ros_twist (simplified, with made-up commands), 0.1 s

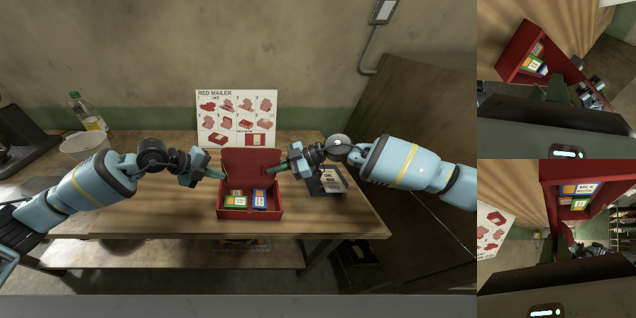R 509 -109 1036, 12 84 -52, -98 1 -19, 7. L 475 58 1040, 24 -74 -62, 41 -50 76, 0. Base. Head 0 42. Camera 126 0 1428, 74 0 -67, 0 -100 0

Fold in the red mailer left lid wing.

right_twist: {linear: {x: -0.072, y: 0.000, z: -0.030}, angular: {x: 0.00, y: -0.97, z: -0.01}}
right_gripper: {position: 0.000}
left_twist: {linear: {x: -0.066, y: 0.006, z: -0.063}, angular: {x: 0.03, y: 0.00, z: 0.01}}
left_gripper: {position: 0.004}
cmd_vel: {linear: {x: 0.000, y: 0.000}, angular: {z: 0.00}}
head: {pan: 0.00, tilt: 0.00}
